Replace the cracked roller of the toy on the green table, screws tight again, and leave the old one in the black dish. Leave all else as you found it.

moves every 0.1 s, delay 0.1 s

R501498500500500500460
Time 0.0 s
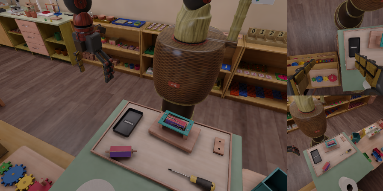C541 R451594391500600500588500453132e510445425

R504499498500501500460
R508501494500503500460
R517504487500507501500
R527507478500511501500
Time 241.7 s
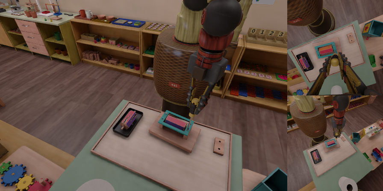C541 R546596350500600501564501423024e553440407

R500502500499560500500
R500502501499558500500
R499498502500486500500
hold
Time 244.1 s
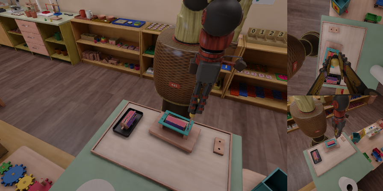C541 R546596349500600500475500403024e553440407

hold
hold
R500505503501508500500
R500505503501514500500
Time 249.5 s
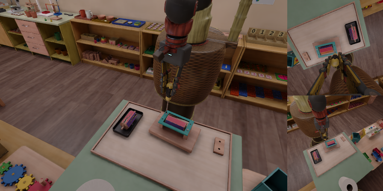C541 R526595370500600501426499568024e545435419

R500502502
hold
hold
R500499501
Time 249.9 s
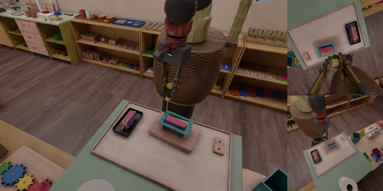C541 R526595370500600501426499568024e545436418

R500497502
hold
hold
R500499502
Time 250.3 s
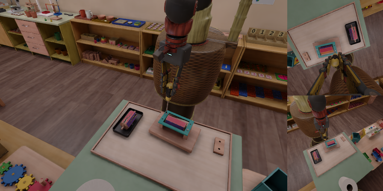C541 R526595370500600501426499568024e546435419

R500500502
R500501501
R500502501
hold
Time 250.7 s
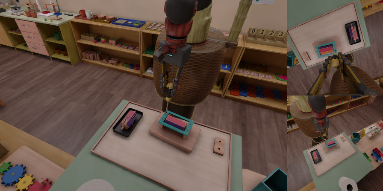C541 R526595370500600501426499568024e545436418

hold
R500501502499511500500
R500501502499523500500
R500501502500529500500
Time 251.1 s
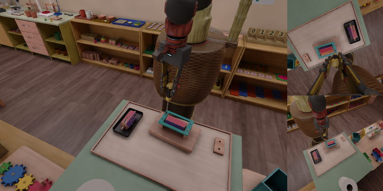C541 R526595370500600501434499575024e545436418

R499501502500529500500
R499501503500529500500
R500501503499529500500
R500501503499529500500
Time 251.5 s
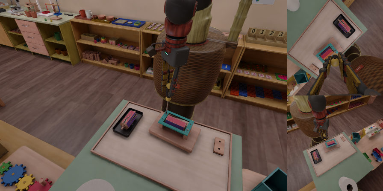C541 R526595370500600501470499595024e545436418

R500501502500529500500
R500501502500530499500
R500501502500529499500
R500501502499529500500
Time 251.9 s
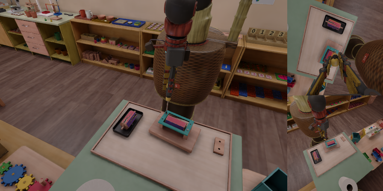C541 R525595370500600501511499599024e545436418

R501501502499529500500
R501501502499529500500
R501501502499529499500
R500501502499530499500
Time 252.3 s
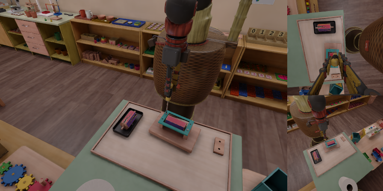C541 R526595371499600501550499587024e545436419

R501501502499532499500
R501501502499540500500
R501501502499549500500
R501501502499555500500
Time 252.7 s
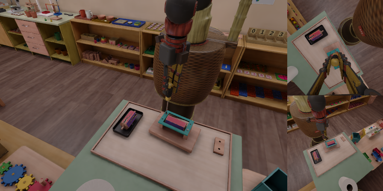C541 R526595371499600501587500550024e546436419

R501500502499556500500
R502500501499556500500
R502500501499556500500
R501500501499556500500
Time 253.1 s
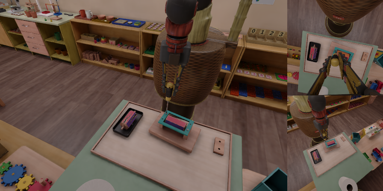C541 R526595371499600502596501472024e546436419

R501500501499556500500
R501500500499556500500
R501500500499556500500
R501500500499557500500
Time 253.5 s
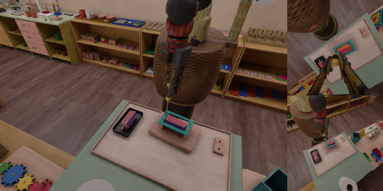C541 R527596371500600502546502411024e546436419

R500500500498557500500
R500500500498556500500
R500500500499556500500
R500500500499556501500
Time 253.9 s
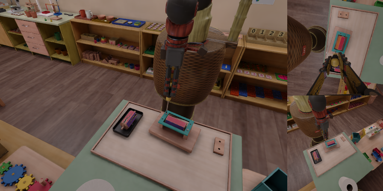C541 R527596371500600501468501405024e546436418

R500500500499552501500
R499500501499533500500
R499500501499513500500
hold
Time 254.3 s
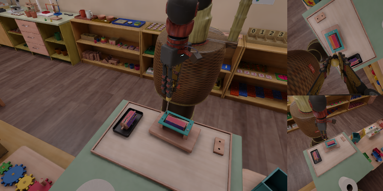C541 R527596370500600501420501440024e546436418

hold
R499496501
R499494501499496500500
R499494501499475499500
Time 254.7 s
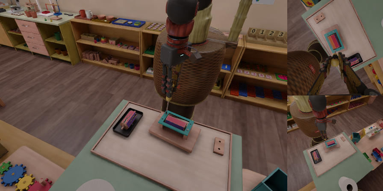C541 R527595370500600501420500440024e546436419

R500496503500453499500
R500498503500441500500
R500499502500439500500
R500499502500438499500
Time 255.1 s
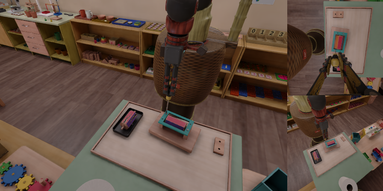C541 R527594371500600500475500403024e546435420

R499498502500438499500
R499498502500438500500
R499499502500438500500
R499499502500438500500
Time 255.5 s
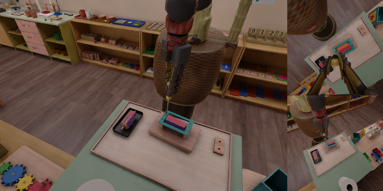C541 R527594371500600501560501420024e546435420

R498499502500438499500
R498498502500438499500
R499498501500439499500
R499498501500438500500
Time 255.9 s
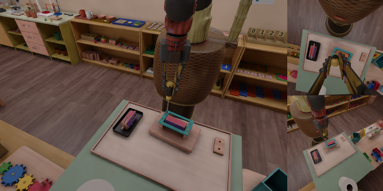C541 R526594371501600501600499497024e546435420

R499499500500438500500
R499499500500438500500
R499499500499438499500
R499498500499438499500
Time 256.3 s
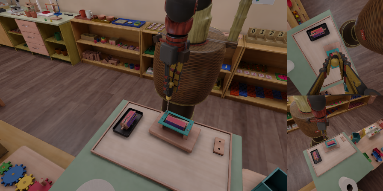C541 R526594371500600501565499576024e546435419

R499498501500438499500
R500498500500438500500
R500499500500438500500
R500499500500438499500
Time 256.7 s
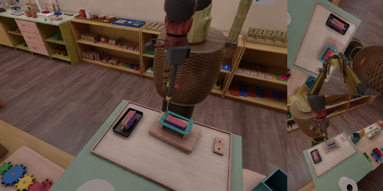C541 R526594370500600501481499598024e546435419

R500499501500442499500
R500499501499463499500
hold
R500498501500498500500
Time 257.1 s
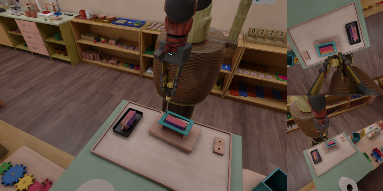C541 R526594370500600501424500565024e546435419

hold
hold
R499501502
R499503502500501500500
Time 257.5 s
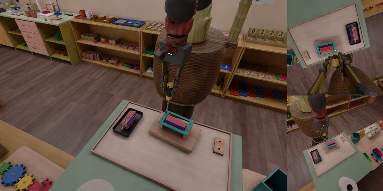C541 R526594370500600501424499565024e546435419

R499503502500504500500
R499502501500507500500
R499502502500513500500
R500502502500518500500
